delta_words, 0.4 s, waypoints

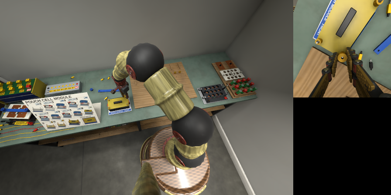R -174 845 440, 0 100 0, -72 0 69, 22. Camera 942, 0 89 45, 100 0 0

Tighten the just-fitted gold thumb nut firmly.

R left 1 up 1 cw 57 close 7
